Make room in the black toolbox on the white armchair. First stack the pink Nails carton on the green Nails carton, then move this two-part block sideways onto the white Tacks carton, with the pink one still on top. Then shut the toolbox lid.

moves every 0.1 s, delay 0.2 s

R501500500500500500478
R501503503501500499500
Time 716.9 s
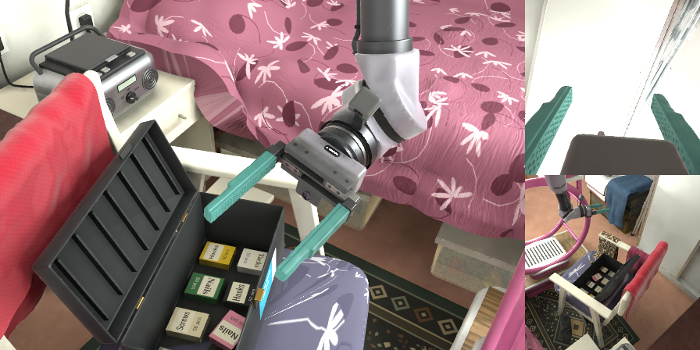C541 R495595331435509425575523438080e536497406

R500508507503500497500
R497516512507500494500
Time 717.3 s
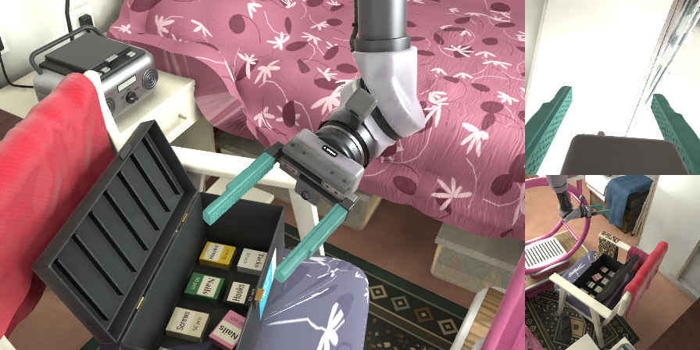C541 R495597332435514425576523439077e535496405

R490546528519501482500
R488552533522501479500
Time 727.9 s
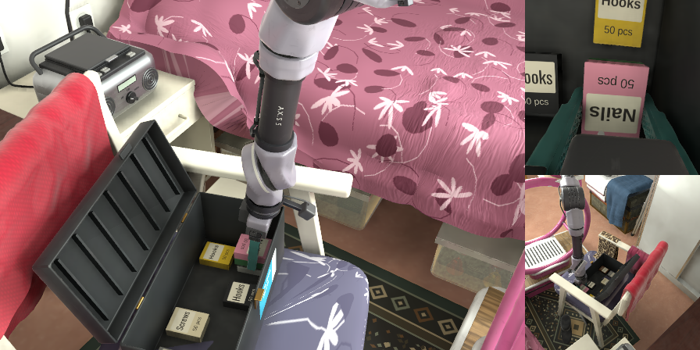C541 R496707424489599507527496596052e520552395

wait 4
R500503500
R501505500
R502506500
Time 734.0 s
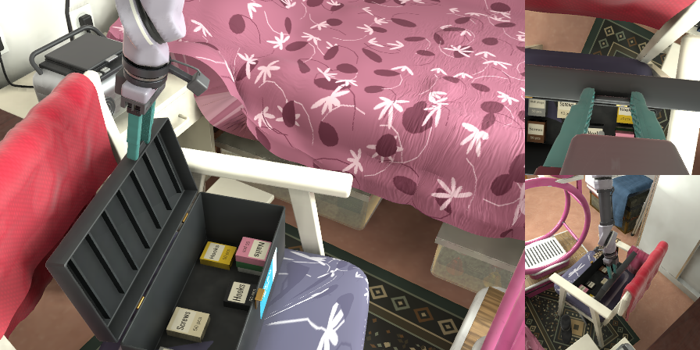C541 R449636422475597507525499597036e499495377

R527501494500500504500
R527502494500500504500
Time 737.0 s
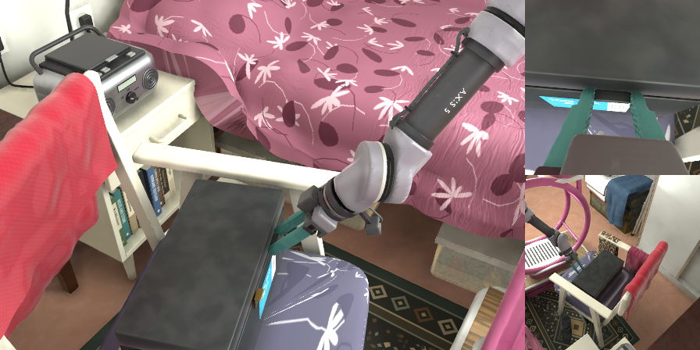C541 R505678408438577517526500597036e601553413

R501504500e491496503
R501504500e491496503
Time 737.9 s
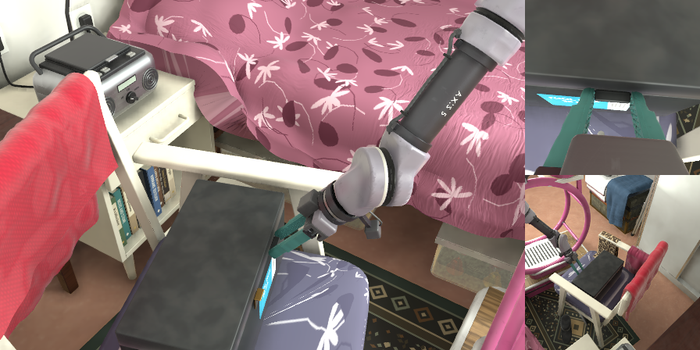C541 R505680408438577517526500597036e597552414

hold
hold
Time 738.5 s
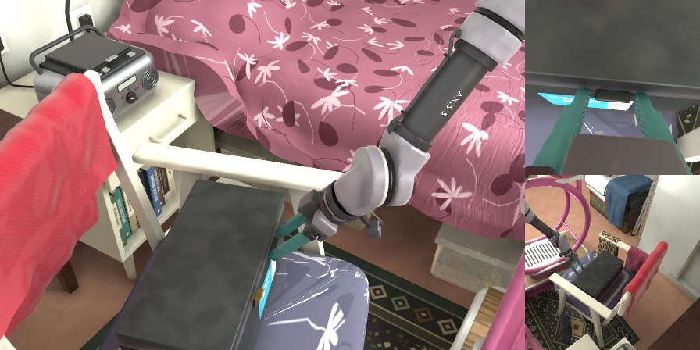C541 R505680407438577516525500597061e597552414

R514471497e507468506
R515463497e511461506
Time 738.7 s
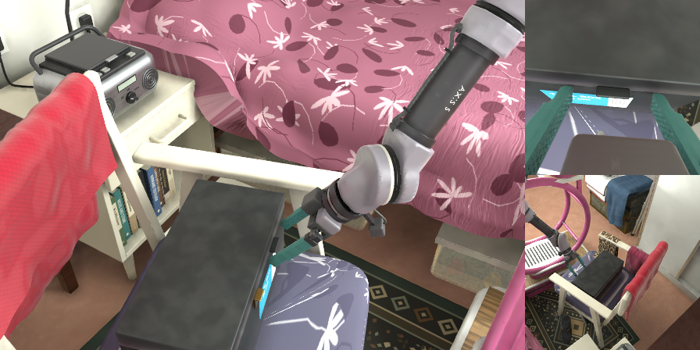C541 R507678407438577517525499597080e596549414

R512459498e510458505
R508465499e507463503
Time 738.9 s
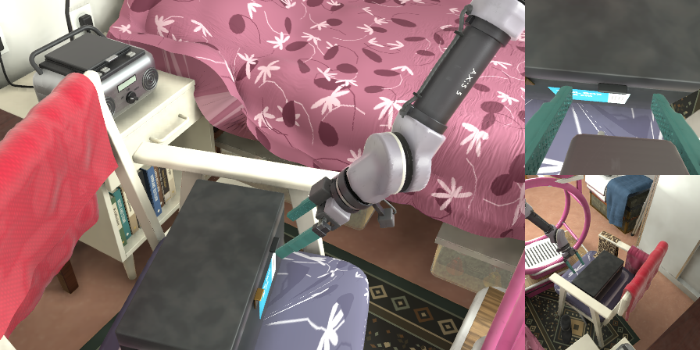C541 R510670406438577517526499597080e598543416

R506475499e505474501
R503487500e503485500
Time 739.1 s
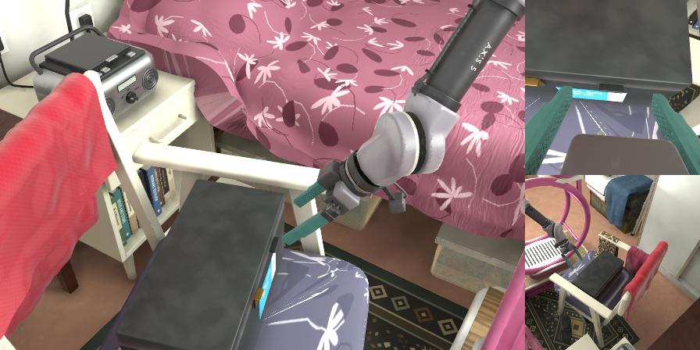C541 R512661406439577517525499597080e600534417

R501496500
R501500500
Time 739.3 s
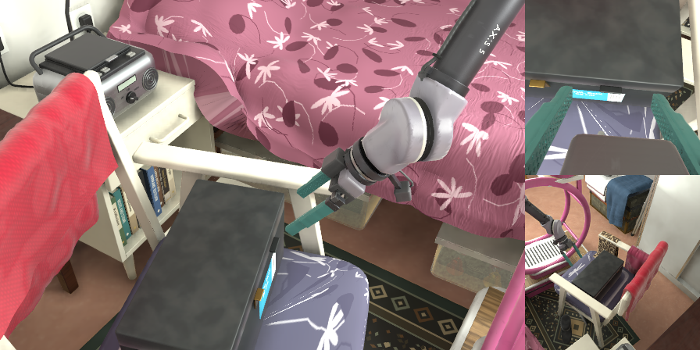C541 R513656405438577517525499597080e601528417

hold
hold
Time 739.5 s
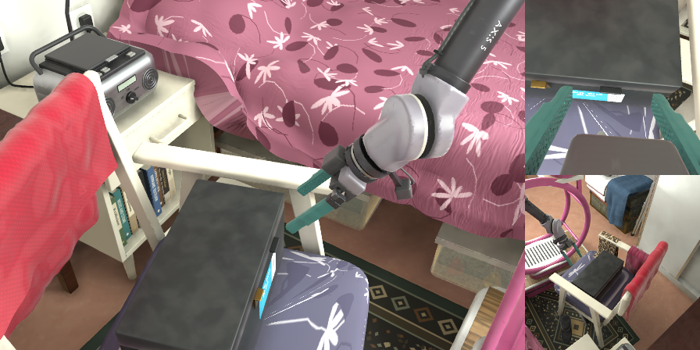C541 R513656405438577516525500597080e602527417

hold
hold
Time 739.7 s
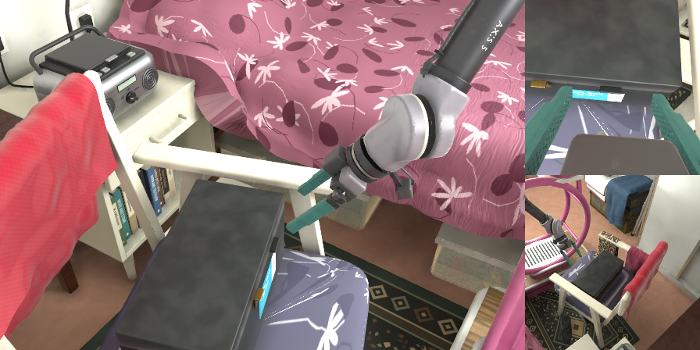C541 R514656405438577516525500597080e602527417

hold
hold
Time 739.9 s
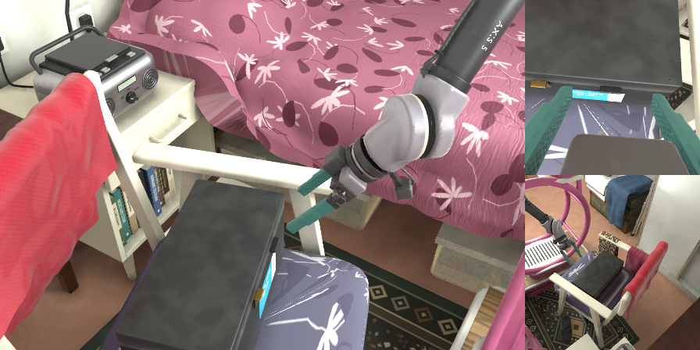C541 R514656405438577516525500597080e602527417

hold
hold
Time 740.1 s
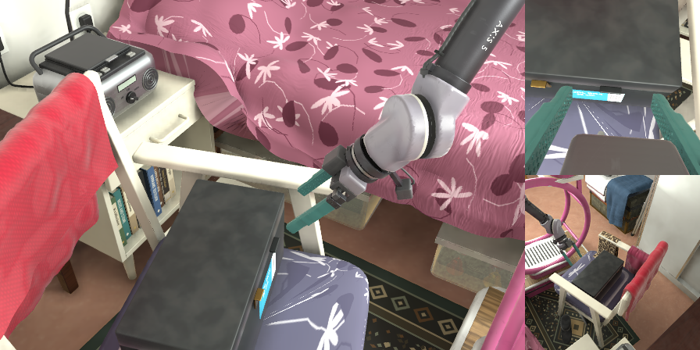C541 R514656405438577516525500597080e602527417

hold
hold
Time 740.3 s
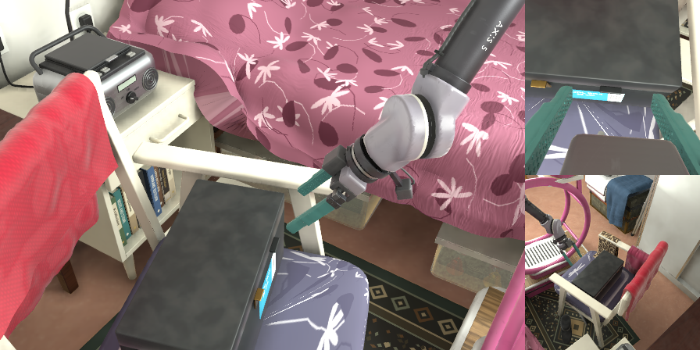C541 R514656405438577516525500597080e602527417

done
